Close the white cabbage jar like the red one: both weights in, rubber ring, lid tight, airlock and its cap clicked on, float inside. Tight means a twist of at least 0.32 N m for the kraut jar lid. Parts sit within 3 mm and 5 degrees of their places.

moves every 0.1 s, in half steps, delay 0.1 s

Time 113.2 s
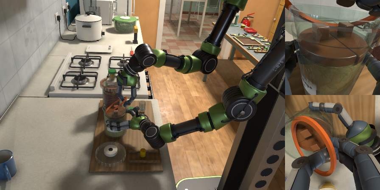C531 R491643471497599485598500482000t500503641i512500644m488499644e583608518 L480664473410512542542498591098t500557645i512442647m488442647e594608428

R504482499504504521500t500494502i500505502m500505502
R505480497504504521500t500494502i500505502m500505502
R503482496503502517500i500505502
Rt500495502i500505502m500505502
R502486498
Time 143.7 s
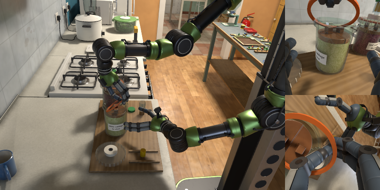C531 R489636466558578477565439455000t500497643i512506645m488505645e547582505 L501656463410509542542498591125t500572645i512430647m488429647e623614425

hold
hold
hold
hold
Rt500514493i500487494
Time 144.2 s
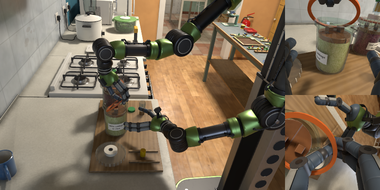C531 R489636466558578477565439455000t500498643i512506645m488505645e547582505 L501656463410509542542498591125t500572645i512430647m488429647e623614425

hold
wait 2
R504500503
R504502503
R506506501
R506506501
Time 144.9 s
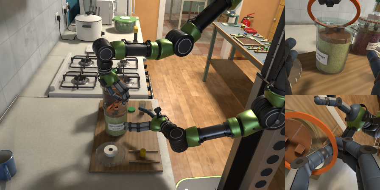C531 R489636465558578477565439455000t500498643i512506645m488505645e547582505 L501656463410509542542498591125t500572645i512430647m488429647e623614425

R508508502
R507506504t500515491i500486493
R507506504i500488495
R505506503
R505506503
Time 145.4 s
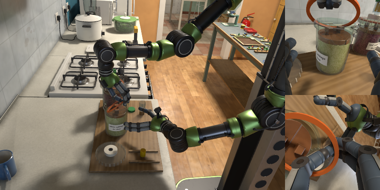C531 R490638465558578477565439455000t500500642i512506645m488505645e548583505 L501656463410509542542498591125t500572645i512430647m488429647e623614425

R505506503t500513492
hold
hold
Ri500488494
R501500504
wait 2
L490506510498500498500
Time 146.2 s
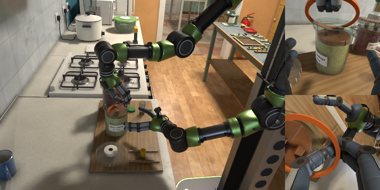C531 R491639465558578477565439455000t500501642i512505645m488505645e549583505 L501656463410509542542498591125t500572645i512430647m488429647e623614425

Rt500511494i500490496m500489495 L476516518495500497500
Rt500505497i500495498m500494497 L460526529493500494500
Rt500498501i500500501m500499500 L449530532493498493500
Rt500496502i500502501m500501501 L441528537493500493500
L438522536
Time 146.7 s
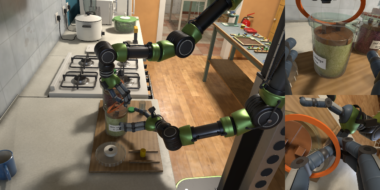C531 R490639465558578477565439455000t500498643i512507646m488506646e549583505 L495660467410513541542500591125t500572645i512430647m488429647e616613425

L440516533496500497500
L443512529
Rt500507497i500494498m500493497 L452508525
Rt500514492i500488494m500487494 L461504521
Rt500517490i500485493m500485492
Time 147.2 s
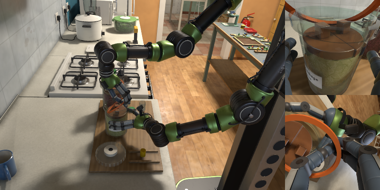C531 R490639465558578477565439455000t500499643i512507646m488507646e549583505 L483663473410515541542500591125t500572645i512430647m488429647e602611427

Rt500510495i500490496m500489495 L489500506
Rt500502499i500496499m500495498
Rt500495502i500501501m500500501 L500498502
hold
hold
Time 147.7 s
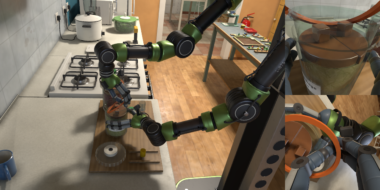C531 R490639465558578477565439455000t500498643i512507646m488507646e549583505 L481664474410515541541501591125t500572645i512430647m488429647e597609428

Rm500499499 Lt500495500i500505500m500505500
Rt500500501
Rm500498499 Lt500495500i500505500m500504500
Rt500501500i500499499 Lt500495500i500505500m500504500
Lt500495500i500505500m500504500
Lt500495500i500504500m500504500
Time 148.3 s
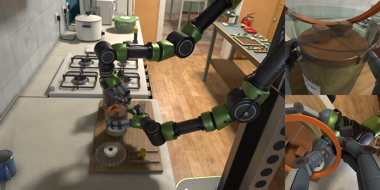C531 R490639465558578477565438455000t500497644i512507646m488508646e549583505 L481664474410515541541501591112t500565645i512436647m488435647e597609428

Lt500495500i500505500m500504500
Lt500495500i500505500m500504500
Lt500501500i500499500m500504500
Lt500495501i500504501
Lt500483501i500513501m500511501
Lt500471500i500522501m500519502
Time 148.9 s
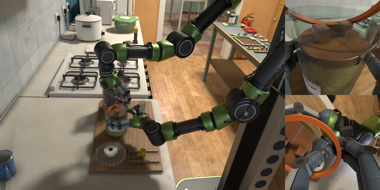C531 R490639465558578477565438455000t500498644i512507646m488508647e549583505 L481664474410515541541501591102t500560646i512441647m488441647e597609428

Lt500468499i500524501m500523501
Lt500468499i500526501m500525501
Li500526500
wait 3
Rt500499500i500499500m500499499
Rt500492502i500504501m500503500
Rt500486502i500509501m500509500
Rt500485501i500510500m500510500
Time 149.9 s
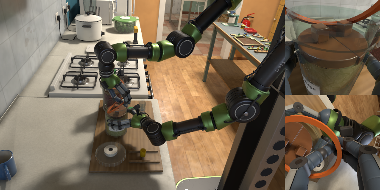C531 R490639465558578477565438455000t500494645i512509646m488509646e549583505 L481664474410516541541501591099t500557645i512441647m488441647e597609428

hold
Ri500504500
Rt500498500
hold
hold
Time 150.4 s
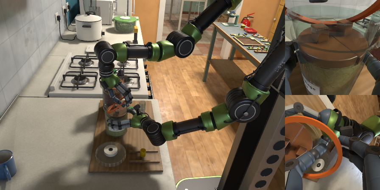C531 R490639465558578477565438455019t500481645i512518646m488518646e549583506 L481664474410516541541501591099t500557645i512441647m488441647e597609428

hold
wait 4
R506494499496494499500
R510490500494488499500
R513486498492484500500
R512484500492482500500
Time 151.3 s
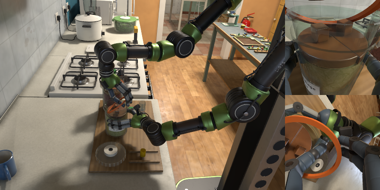C531 R491638465559577477565438457020t500481645i512518646m488518646e549584506 L481664474410516541541501591099t500557645i512441647m488441647e597609428

R508482502
R500480502496492501500
R493480505
R491482504500498502500
R493486505
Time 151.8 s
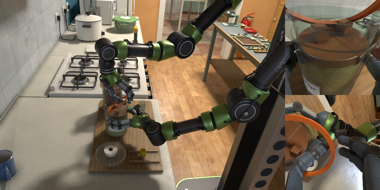C531 R491635465560577479569436465020t500481645i512518646m488518646e549584506 L481664474410516541541501591099t500557645i512441647m488441647e597609428

hold
hold
hold
hold
Rt500504500i500495500m500496500
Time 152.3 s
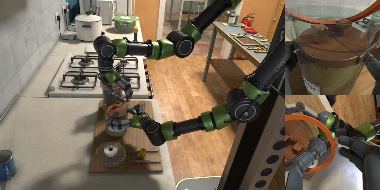C531 R490633466560577479569437465020t500481645i512518646m488518646e548583506 L481664474410516541541501591099t500557645i512441647m488441647e597609428

hold
Rt500504500i500495500m500496500
Rt500504500i500495500m500495500
Rt500504500i500495500
Rt500504500i500499500m500501500
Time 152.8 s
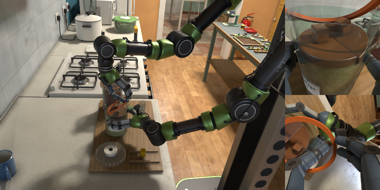C531 R490633466560577479569437465011t500486645i512513647m488514647e548583506 L481664474410516541541501591099t500557645i512441647m488441647e597609428

Rt500504500m500501499
Rt500504500
Rt500505500
Rt500501500i500498499
Rt500502499i500495499m500497500
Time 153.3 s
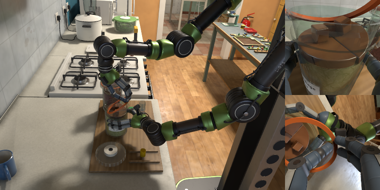C531 R490633466560577479569437465003t500493645i512512647m488514646e548583506 L481664474410516541541501591099t500557645i512441647m488441647e597609428

Rt500502498i500495498m500496499
Ri500496499
Rt500502499i500497499
Rm500499500
hold
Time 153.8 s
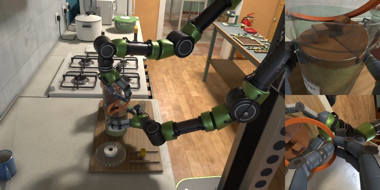C531 R490633466560577479569437465000t500495643i512509646m488511645e548583506 L481664474410516541541501591099t500557645i512441647m488441647e597609428

hold
hold
hold
hold
hold
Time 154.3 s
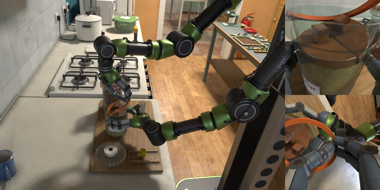C531 R490633466560577479569437465000t500496643i512509646m488510645e548583506 L481664474410516541541501591099t500557645i512441647m488441647e597609428

hold
hold
Rt500499502i500497501m500498501
hold
Rm500497501
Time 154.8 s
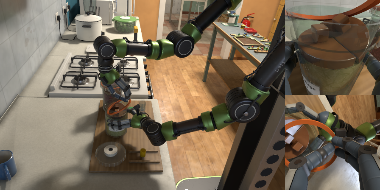C531 R490633466560577479569437465000t500495644i512506646m488510646e548583506 L481664474410516541541501591099t500557645i512441647m488441647e597609428

Rm500496500
Rm500495500
Rt500503499i500497499m500499499
R500494500502502502500t500501499i500499499m500502499
R492484500504504503500t500493500i500507500m500508500
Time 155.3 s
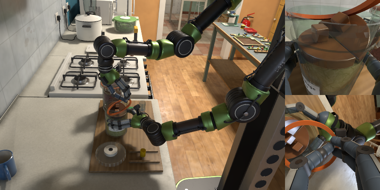C531 R490633466560577479569437465000t500495645i512505647m488506646e548583506 L481664474410516541541501591099t500557645i512441647m488441647e597609428

R490478490517512508500t500484501i500515500m500514501
R494480470534524515500t500482501i500517500m500515501
R501488455547532522500
R506494452546534524500
R506496462537526520500m500502500
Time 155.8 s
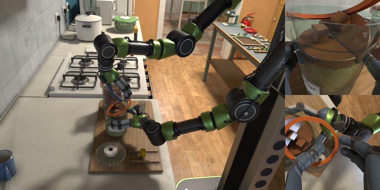C531 R488631462552585486568450447027t500477646i512521646m488522647e548581501 L481664474410516541541501591099t500557645i512441647m488441647e597609428

R502496478522516513500
hold
hold
hold
hold
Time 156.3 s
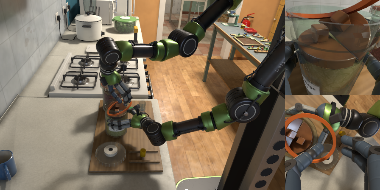C531 R488631458544589493566462435030t500476646i512523647m488523647e549578495 L481664474410516541541501591099t500557645i512441647m488441647e597609428

R513510495504498503500
R520524490507498507500
R529540488508496510500
R531548490
R530548494503498505500
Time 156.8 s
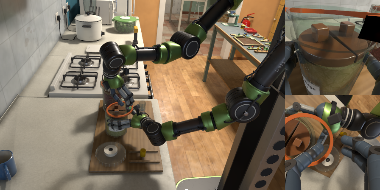C531 R491635456542591497568467434030t500476646i512523647m488523647e552580495 L481664474410516541541501591099t500557645i512441647m488441647e597609428

R523542499
R516528499
hold
R506506501
hold
